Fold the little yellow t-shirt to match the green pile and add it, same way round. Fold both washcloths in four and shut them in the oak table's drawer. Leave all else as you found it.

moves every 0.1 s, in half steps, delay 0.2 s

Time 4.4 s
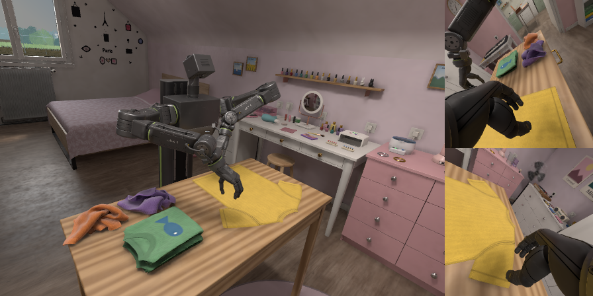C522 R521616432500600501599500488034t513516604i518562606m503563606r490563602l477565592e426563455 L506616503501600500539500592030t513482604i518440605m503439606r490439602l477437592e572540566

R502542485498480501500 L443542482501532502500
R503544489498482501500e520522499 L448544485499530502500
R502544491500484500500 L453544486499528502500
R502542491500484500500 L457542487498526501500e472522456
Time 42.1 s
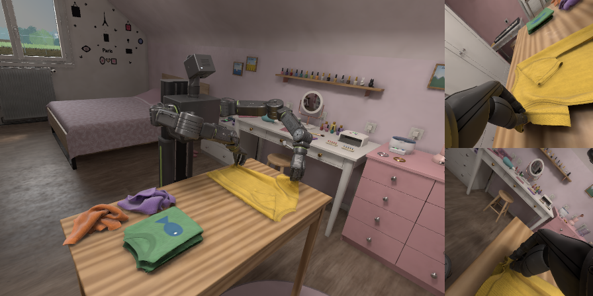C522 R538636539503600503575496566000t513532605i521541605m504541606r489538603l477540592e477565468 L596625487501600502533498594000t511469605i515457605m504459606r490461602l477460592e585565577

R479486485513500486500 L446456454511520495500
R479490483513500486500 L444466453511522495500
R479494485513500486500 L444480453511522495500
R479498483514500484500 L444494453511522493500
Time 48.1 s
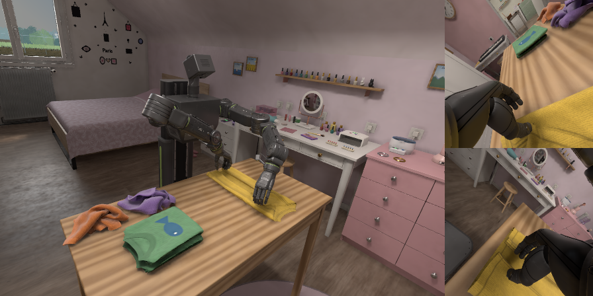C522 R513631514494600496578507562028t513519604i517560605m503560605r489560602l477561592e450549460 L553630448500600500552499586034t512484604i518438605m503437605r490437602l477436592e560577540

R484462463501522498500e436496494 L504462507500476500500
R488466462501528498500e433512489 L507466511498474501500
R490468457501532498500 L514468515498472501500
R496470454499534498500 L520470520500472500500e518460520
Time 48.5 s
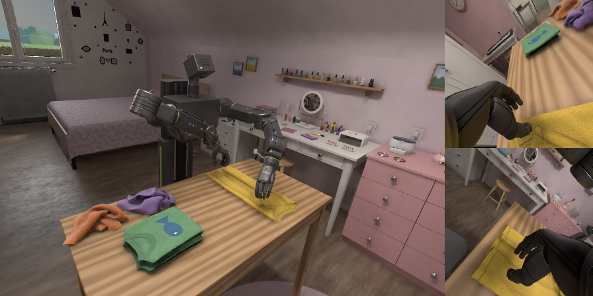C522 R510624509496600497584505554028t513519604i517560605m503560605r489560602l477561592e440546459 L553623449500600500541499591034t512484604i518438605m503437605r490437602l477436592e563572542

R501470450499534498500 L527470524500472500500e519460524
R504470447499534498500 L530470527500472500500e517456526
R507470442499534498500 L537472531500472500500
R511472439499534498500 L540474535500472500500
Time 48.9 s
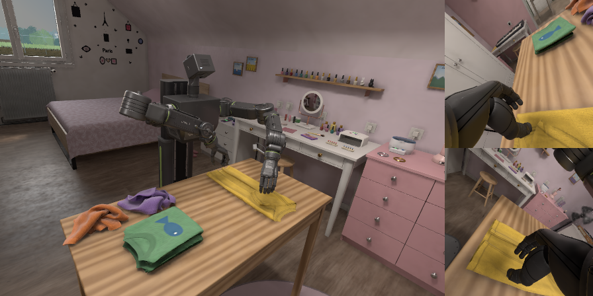C522 R510620501497600499592503538028t513519604i517560605m503560605r489560602l477561592e430548458 L556619451500600500526500597034t512484604i518438605m503437605r490437602l477436592e566565546

R514472436499534498500 L548476539500472500500
R518476435499534498500 L550476540500472500500
R521476432501534496500 L556478545500472500500
R522478430501534496500e492496502 L559480548500472500500e520468542
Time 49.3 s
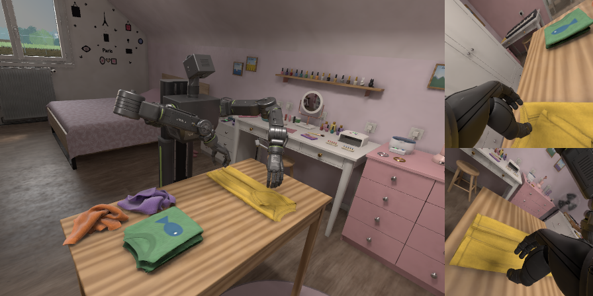C522 R511615491498600499598502520028t513519604i517560605m503560605r489560602l477561592e425547459 L563615456500600500511500599034t512484604i518438605m503437605r490437602l477436592e570559552

R523478425499534496500e496500501 L561482550500472500500e520470542
R524482427499532498500e501512496 L559484548500474500500e517472541
R517486448499524498500e500516494 L543488538500480500500
R509492471e503514495 L525494522
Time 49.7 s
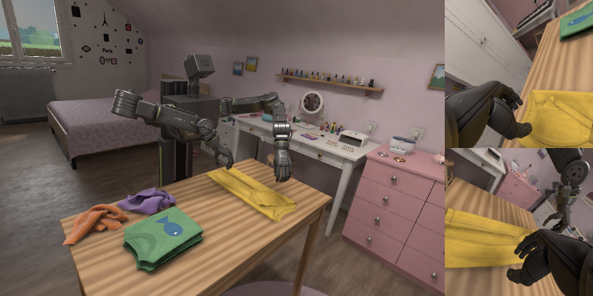C522 R515612479500600500600500502028t513519604i517560605m503560605r489560602l477561592e422547460 L572612463500600500495500600034t512484604i518438605m503437605r490437602l477436592e573553559

R503496489
hold
hold
hold
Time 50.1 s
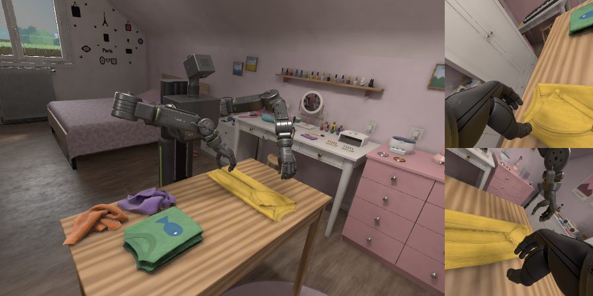C522 R517611474500600501600500494028t513519604i517560605m503560605r489560602l477561592e422549459 L577611466500600500489500599034t512484604i518438605m503437605r490437602l477436592e575551563

hold
hold
L501498504
hold
hold
L499498504
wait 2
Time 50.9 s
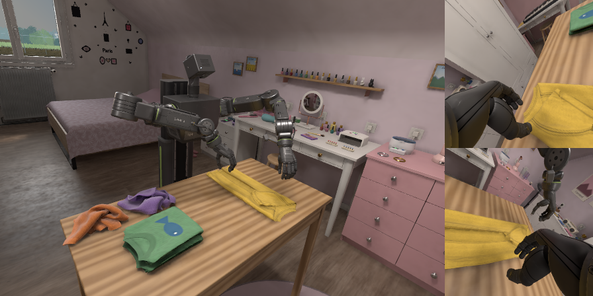C522 R517611474500600500600500494028t513519604i517560605m503560605r489560602l477561592e422549459 L577611466500600500489500599034t512484604i518438605m503437605r490437602l477436592e575551563

hold
R499500502 L499500502
hold
Re506494498 Le500498494
Re509488495 L499500502e500494494
Re511482495 Le502488491
Re512480492 Le502484491
R501502502e512478492 Le501480489
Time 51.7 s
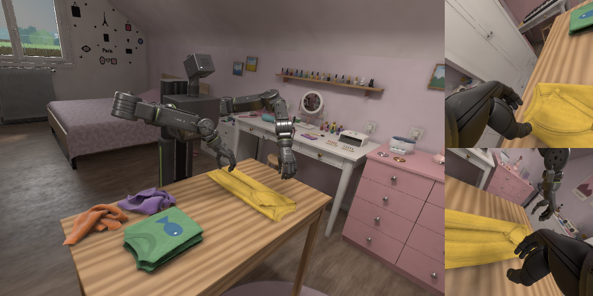C522 R517611474500600500600500494028t513519604i517560605m503560605r489560602l477561592e422548459 L577611467500600500489500599034t512484604i518438605m503437605r490437602l477436592e575550563

Re514476492 Le501478489
Re516474491 Le501476487
R499500502e516472491 L501500502e501474487
Re516472491 Le501474487
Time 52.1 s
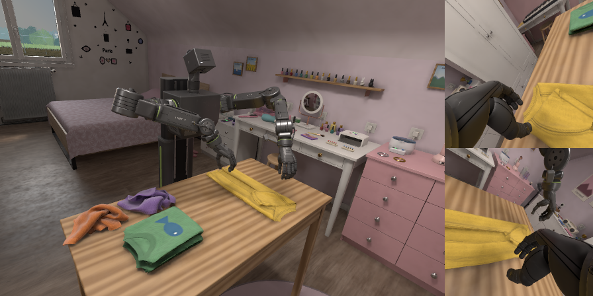C522 R517611474500600500600500494028t513519604i517560605m503560605r489560602l477561592e424545458 L577611467500600500489500599034t512484604i518438605m503437605r490437602l477436592e576547562

Re516472491 Le500476485
Re516474491 Le500476485
Re516476491 Le498474486
Re516478491 Le498476486
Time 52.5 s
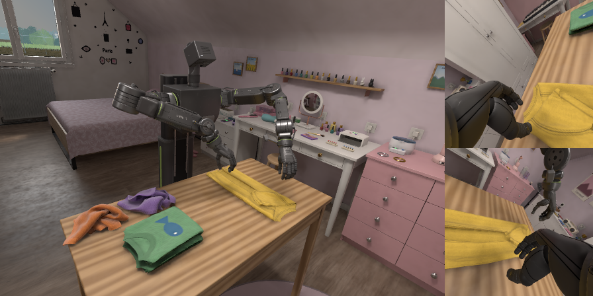C522 R517611474500600500600500494028t513519604i517560605m503560605r489560602l477561592e426540456 L577611466500600500488500599034t512484604i518438605m503437605r490437602l477436592e576542561

Re516478491 Le498476486
R499498502e517478493 L499498504500500500500e498476486
Re515478494 Le496478486
R499498502e513482494 Le496480486
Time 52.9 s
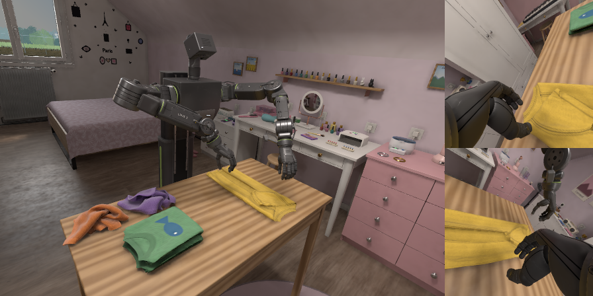C522 R517611474500600500600500494028t513519604i517560605m503560605r489560602l477561592e428537455 L577611466500600500489500599034t512484604i518438605m503437605r490437602l477436592e576537559

Re509486495
hold
Re508492498 L499496502e496492493
hold
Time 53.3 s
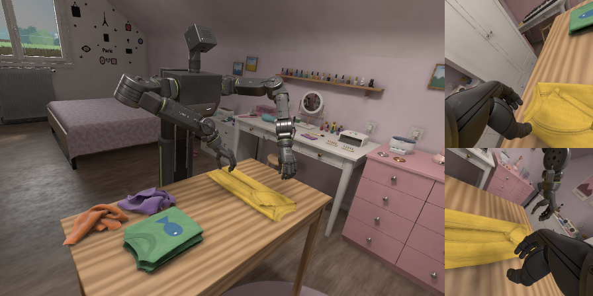C522 R517611474500600500600500494028t513519604i517560605m503560605r489560602l477561592e429533454 L577611467500600500489500599034t512484604i518438605m503437605r490437602l477436592e575533557

Re508494500 L499496502e498498494
hold
hold
hold
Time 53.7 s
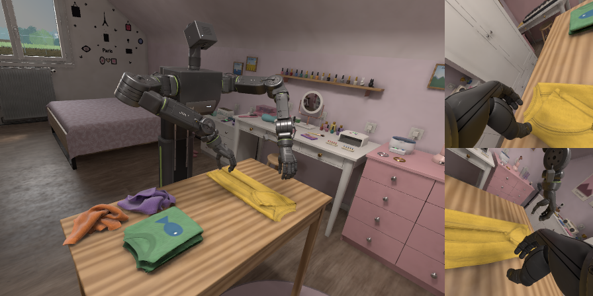C522 R517611474500600500600500494028t513519604i517560605m503560605r489560602l477561592e430533454 L577611467500600500489500599034t512484604i518438605m503437605r490437602l477436592e575532556

hold
R514496490500504500500t500498500i500502500m500502500r500502500l500502500 L502498501500498500500t500501500i500499500m500499500r500499500l500499500
R529498476500506500500t500496500i500504500m500504500r500504500l500504500 L506498500500496500500
R545498461500510500500 L510500499500494500500e502520499
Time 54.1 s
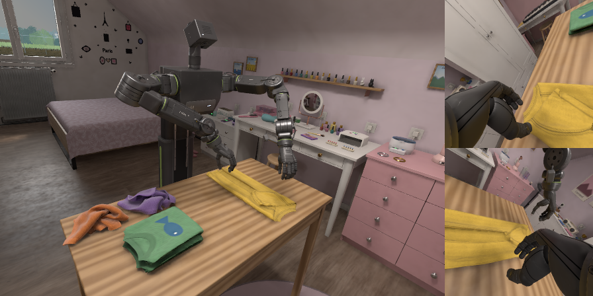C522 R517611474500600500600500494028t513519604i517560605m503560605r489560602l477561592e430532454 L577611466500600500489500599034t512484604i518438605m503437605r490437602l477436592e575532556

R555502452498512501500 L514504498500492500500l500499500e501524498
R564504445498514501500 L518508497500492500500
R569506440498516501500 L519510495500490500500
R572508437500518500500 L519512495500490500500
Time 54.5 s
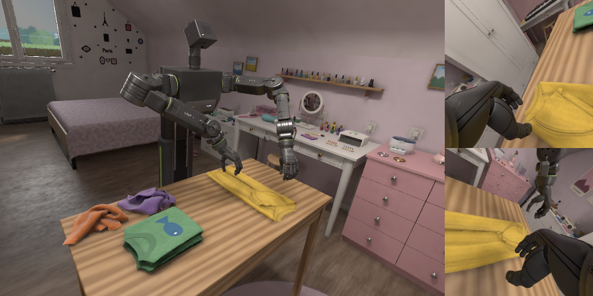C522 R524611467500600500599500489035t512516604i518563605m503564605r489564602l477565592e435532454 L579611466500600500485500599036t512485604i518437605m503437605r490436602l477435592e575533556

R574512437499520498500e575508511 L519516493500488500500
R576516436499520498500e578512514 L519520493498488501500
R575522438498522499500 L519524493498488499500
R573524441498522499500 L519528493499488498500
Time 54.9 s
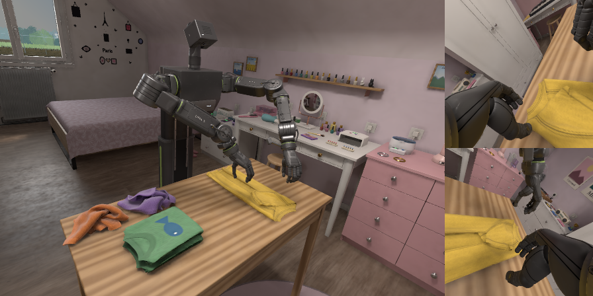C522 R535613457500600501598501479036t512515604i518564605m503564605r489564602l477565592e445532455 L582614464500600501480499598036t512485604i518437605m503437605r490436602l477434592e574536555

R572526445498522499500 L519530493499486498500
R569528448498522499500 L519530493500486500500e487544489
R565530456498522501500 L517534493500488500500e486552485
R562532461498520499500 L517534493500488500500e485556490
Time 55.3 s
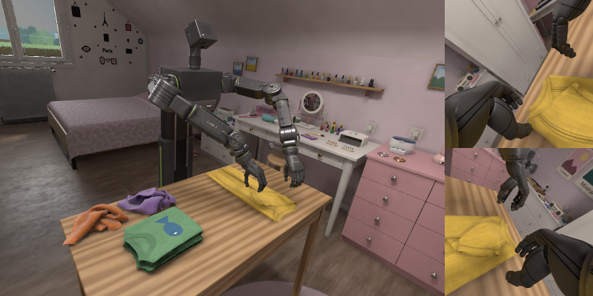C522 R547617448500600500595501468036t512515604i518564605m503564605r489564602l477565592e457536457 L585618463500600500473500596036t512485604i518437605m503437605r490436602l477434592e573540553

R557534466498516499500 L515536494500490500500e480554489
R550540470498514499500 L513538494e477554485
R543544476498512499500 L511540495499494498500e474554482
R538548479500510500500 L509542495e470552481
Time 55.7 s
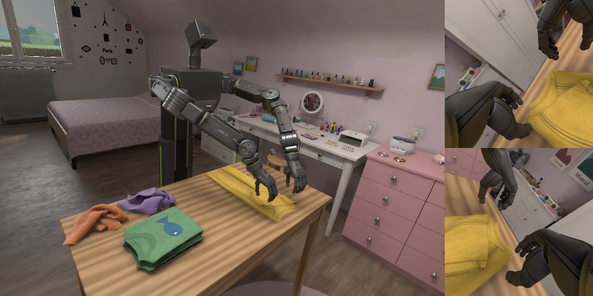C522 R557623441499600500591501459036t512515604i518564605m503564605r489564602l477565592e468543462 L588624461500600500467499594036t512485604i518437605m503437605r490436602l477434592e571547551

R531548483500508500500 L507542494498496499500e467550476
R525546487500506500500 L505538495498496501500e463546479
R518540491498506499500 L505532497
R510528497 L502520499
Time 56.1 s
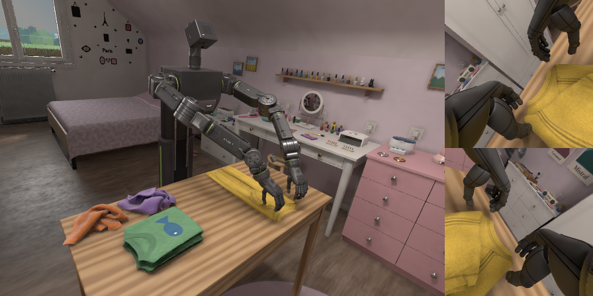C522 R563630437499600501589501454036t512515604i518564605m503564605r489564602l477565592e477552468 L590631460500600500465500594036t512485604i518437605m503437605r490436602l477434592e567555549

hold
L497502503
hold
R497498503500500500500
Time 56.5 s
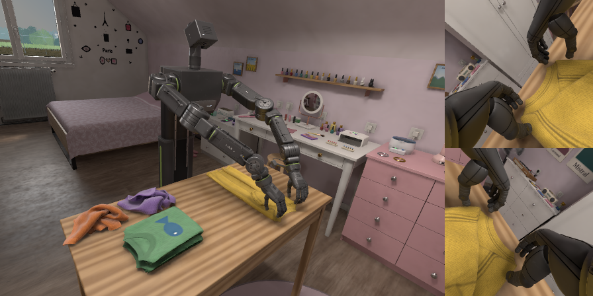C522 R565635436500600500588500452036t512515604i518564605m503564605r489564602l477565592e482559474 L591635459499600500464500593036t512485604i518437605m503437605r490436602l477434592e563560547

hold
hold
R495496503
hold
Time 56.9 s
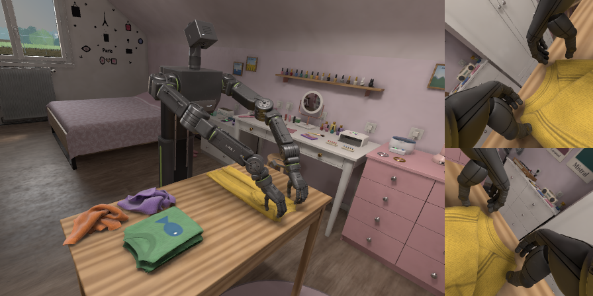C522 R565635436500600500588500452036t512515604i518564605m503564605r489564602l477565592e482560474 L591635459500600500464500593036t512485604i518437605m503437605r490436602l477434592e563560546

hold
hold
hold
hold
R493494504 L495494505
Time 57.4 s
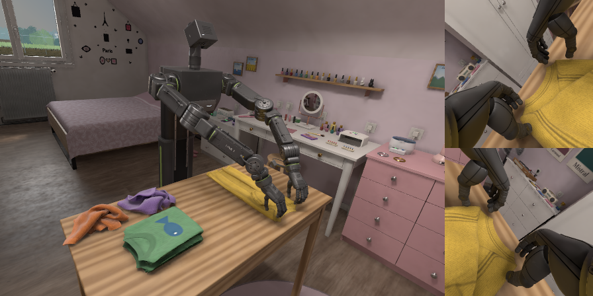C522 R565635436500600500588500452036t512515604i518564605m503564605r489564602l477565592e482559474 L591635459500600500464500593036t512485604i518437605m503437605r490436602l477434592e563560546

L494494508
hold
hold
hold
hold
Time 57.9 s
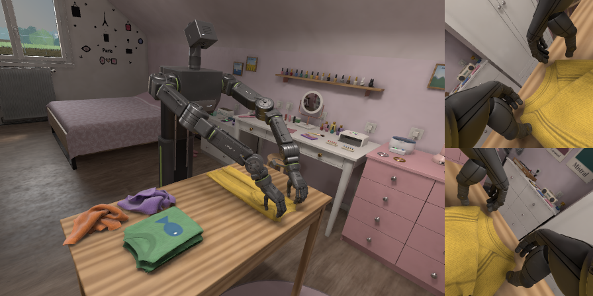C522 R565634436500600500588500452036t512515604i518564605m503564605r489564602l477565592e481559473 L591635459500600500464500593036t512485604i518437605m503437605r490436602l477434592e563559547

R497500505 L497500503
R498504507 L495504503
R496510507 L495510503
R496514507 L495514503
R496516507 L495516505
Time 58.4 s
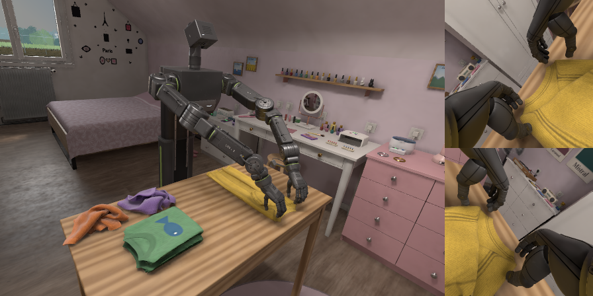C522 R565635436500600500588500452036t512515604i518564605m503564605r489564602l477565592e482559474 L591635459500600500464500593036t512485604i518437605m503437605r490436602l477434592e563560547

R496518507 L493516504
R496518509 L493516506
R498516507 L493516504
R498514507 L495514505
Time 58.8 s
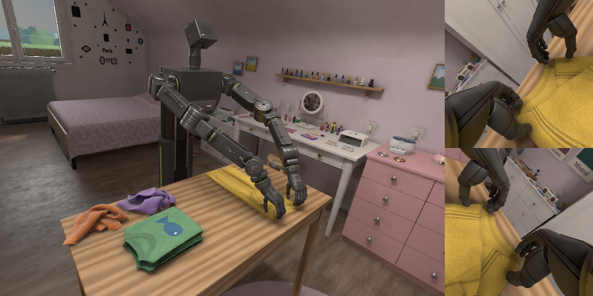C522 R565637436500600500588500452036t512515604i518564605m503564605r489564602l477565592e482561475 L590638459500600500464500593036t512485604i518437605m503437605r490436602l477434592e561562546

R495512505 L495510505
L495506505
hold
hold
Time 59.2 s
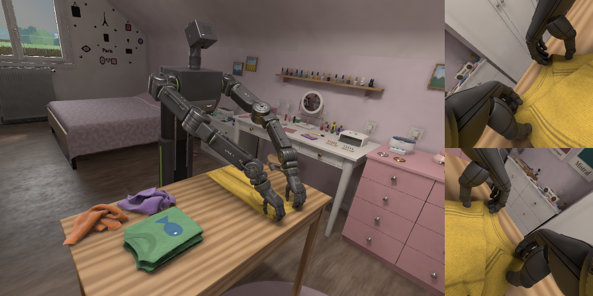C522 R565640437500600500588500452036t512515604i518564605m503564605r489564602l477565592e484564478 L590640459500600500464500593036t512485604i518437605m503437605r490436602l477434592e559565545

R497502505
hold
Rt501499501 Lt501500501
Rt501505500i500495500m500495500r500494500l500494500 Lt501496500i500505500m500505500r500505500l500505500
L497502505
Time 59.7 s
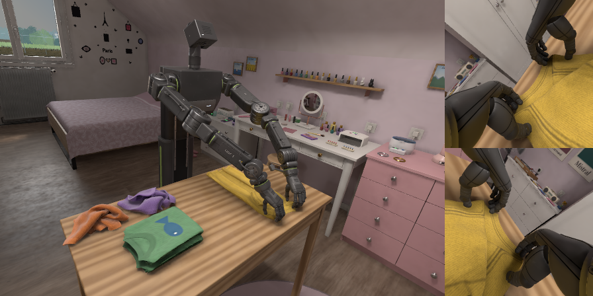C522 R565640437500600500588500452036t512515604i517564605m503564605r489564602l477565592e484565478 L590640459500600500464500593036t512485604i518437605m503437605r490436602l477434592e558565545

R495502503t501505500m500495500 Lt501495500l500505500
Rt501505500i500496500m500495500r500494500l500495500 L497502505i500505500m500505500r500505500l500505500
Ri500496500m500495500r500494500l500495500 Lm500505500l500505500
R497502503t501505500i500496500m500495500r500494500l500495500 Lt500496500i500505500m500505500r500504500l500505500
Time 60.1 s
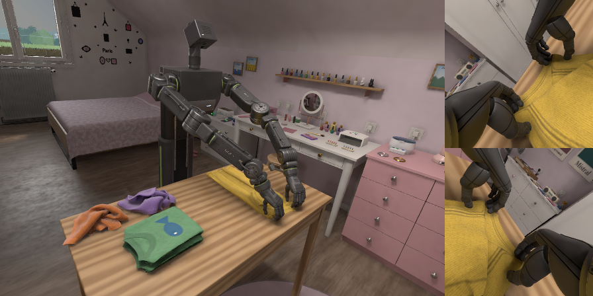C522 R565640437500600500588500452029t511517604i517559605m503559605r489559602l476560592e484565478 L590640459499600500464500593029t512482604i518441605m503441605r490441602l477439592e558565545

Rt501506500i500495500m500495500r500494500l501495500 Lt500495500i500505500m500505500r500504500l500505500
Ri500495500m500495500r500494500l501495500 Li500505500m500505500r500504500l500505500
Rt501507500i500495500m500495500r500494500l500495500 Lt501494500i500505500m500505500r500504500l500505500
Rt501508500i500495500m500494500r500494500l500495500 Lt501493500i500505500m500505500r500505500l501505500
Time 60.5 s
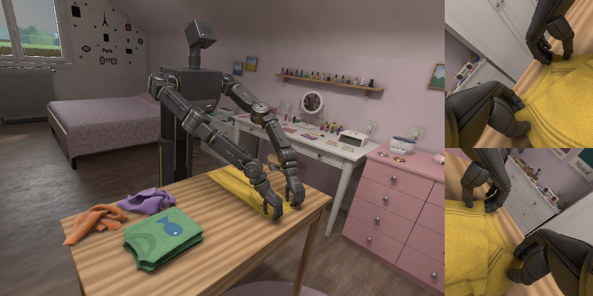C522 R565640437500600500588500452022t512519605i517554605m503553605r489551603l477553592e484564478 L590640460499600500464500593021t512481605i518447605m503447605r490446602l476446592e559565545

Ri500495500m500494500r500494500l500495500 Li500505500m500505500l501505500
Rt501503499i500494500m500494499r500494499l500495500 Lt500492500i500505500m500505500r500505500l500505500
Ri500494500m500493499r501493499l500495500 Lt500492499i500506500m500505500r500505500l500505500
Ri500494500m500493499l500495500 Lt500496499i500506500m500506500r500505500l500505500
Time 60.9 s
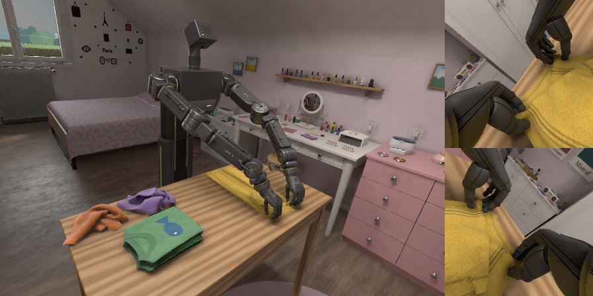C522 R565640437500600500588500452013t512522606i518549606m503547606r489544603l477547592e484564478 L590640460499600500464500593012t512478605i518452606m503453605r490451602l477452592e559565545

Ri500494499m500494499l500495500 Li500506499m500506500r500505500l500505500
Ri500494498m500494499 Li500506498m500506499r500505500l500505500
Rt500508499i500497499m501498499 Lt501489498m501502499r500506500
Rt501514497i500496498m501497498 Lt502482496i499506498m501502498
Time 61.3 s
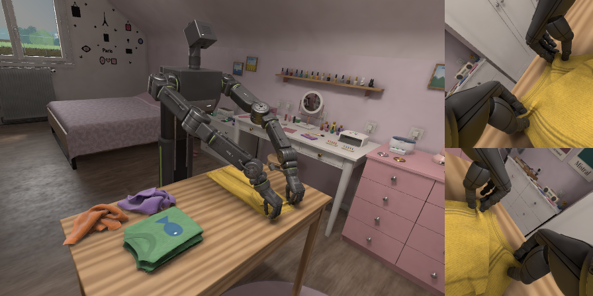C522 R565640437500600500588500452008t513521605i518542605m503542606r490538602l476541592e484564478 L590640460499600500464500593005t512476605i518459605m503459606r490456602l476457592e559565545

Rt502520494i499494497m501496497 Lt502478493i499507497m501503497
Rt501519494i499492497m500495497 Lt502480493
Lt502480493i499508496m500504498
L497502505m500504498
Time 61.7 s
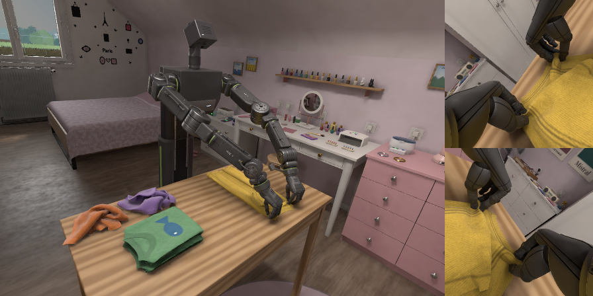C522 R565640437500600500588500452000t513527604i517540604m503541605r490538602l476540592e484564478 L590640460499600500464500593000t513473605i518460605m504460605r490461602l477460592e559565545

R495502505t501516495i499491496m501494498
Rt501517495 L498502507i499509496
R493502506m502493498
R493502504t502517494 L496502507
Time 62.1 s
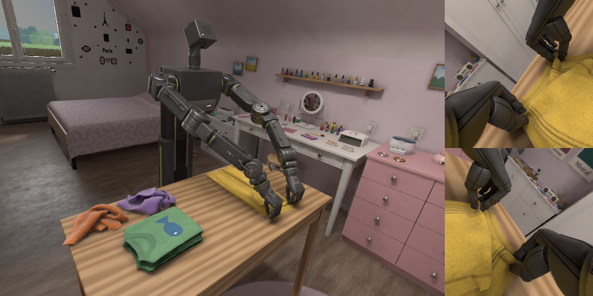C522 R565640437500600500588500452000t513528604i519539605m502540605r490537601l476540592e484564478 L590640460500600500464500593000t513472605i517459605m503460605r490461602l477460592e559565545

R493502504t502517494i497491496m501493497
R493502504 L498502509
R493502506 L498502509
Rt502517494i498490495 L498502509
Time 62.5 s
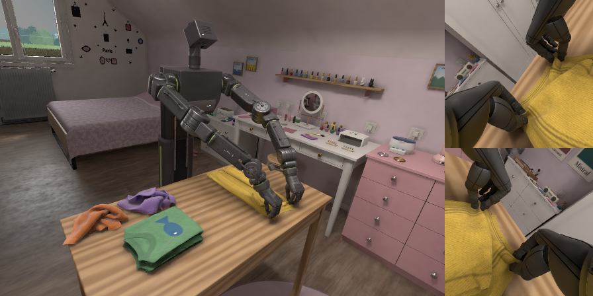C522 R564640438500600500588500452000t513529604i519540605m503539606r490538602l476540592e483564476 L589640460500600500464500593000t511471605i514459605m503460605r490461602l477460592e560564546

R493502504
R493502504
L498502507
hold
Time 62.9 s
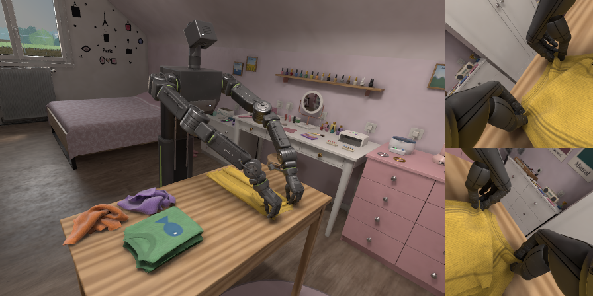C522 R564640438500600500588500452000t512530604i518541605m502539606r490537601l476540592e482563476 L589640460500600500464500593000t511471605i514459605m503459605r490461602l477460592e561564546

Lm501505498
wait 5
R491494506 L494494510
R489484511 L489484513
R484472517 L484474519
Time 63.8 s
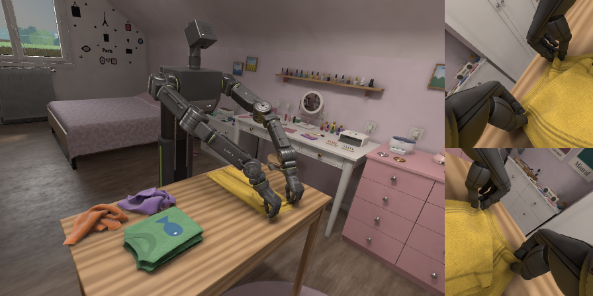C522 R564640438500600500588500452000t512530604i518541605m502539606r490537601l476540592e482563475 L589640460500600500464500593000t511471605i514459605m504459605r490461602l477460592e561564547

R480462520 L482464524
R478456525 L478456527
R474452528 L477452529e540452535
R472452528499500498500e464454466 L475450530499500498500
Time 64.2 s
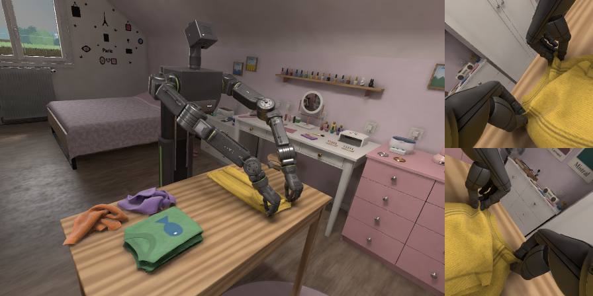C522 R563637439500600500588500452000t512531604i518541605m502539606r490537601l476540592e479558471 L588638462500600500464500593000t511471605i514459605m504460605r490462602l477460592e566558549

R471450531 L473450532498500499500
R471450533499500498500 L471450533
R471450533499500498500 L471452533
R471452533499500498500 L471454533498500501500
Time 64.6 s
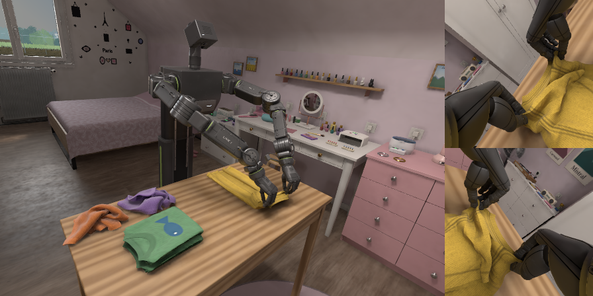C522 R559630443501600499588499452000t512531604i518541605m502539606r490537601l476540592e473549465 L585630466501600499464501593000t511471605i514459605m504460605r490462602l477460592e573550555

R471456531 L473456530
R472460528499500498500 L473460530498500501500
R474464528 L476464527
R478470525 L478470525498500499500
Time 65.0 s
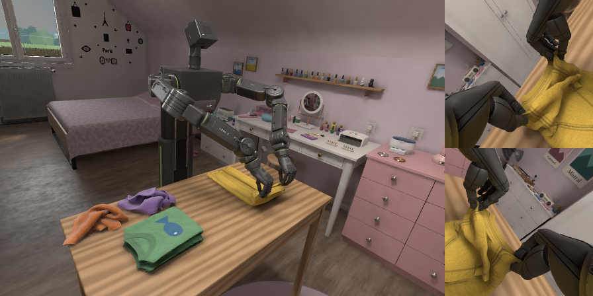C522 R555623448502600499588498452000t512531604i518541605m502539606r490537601l476540592e467543461 L581623471501600498464503593000t511471605i514459605m504460605r490462602l477460592e578544560

R483474521499500498500 L483474521
R487482514 L488482516
hold
hold
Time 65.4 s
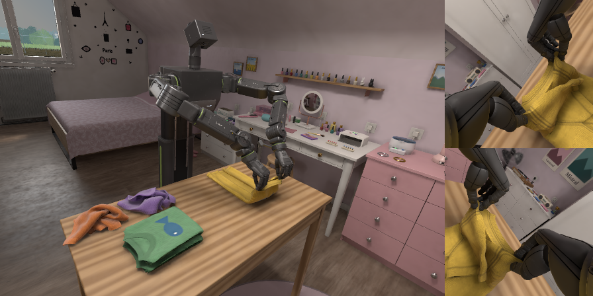C522 R552618452503600498588497452000t512531604i518541605m502539606r490537601l476540592e463540459 L577618474501600496464504593000t511471605i514459605m504460605r490462602l477460592e580541565

hold
hold
hold
R499500502
R500502500 L500500500
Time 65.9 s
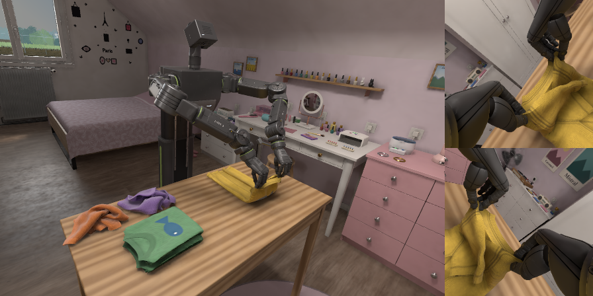C522 R551616452503600498588496452000t512531604i518541605m502539606r490537601l476540592e462539459 L577617475501600496464504593000t511471605i514459605m504460605r490462602l477460592e581540566

L500502500
hold
hold
hold
hold
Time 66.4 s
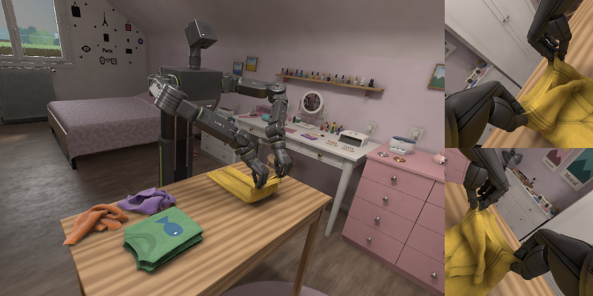C522 R551617452503600498588496452000t512531604i518541605m502539606r490537601l476540592e462539459 L577617475501600496464504593000t511471605i514459605m504460605r490462602l477460592e581541565

R494488508 L494488508
R489478513 L489478513
R482468519e486476495 L483468521e508478514
R478462525499500498500e482472495 L480462524498500499500e509472516
R474460528 L475460530e511476524
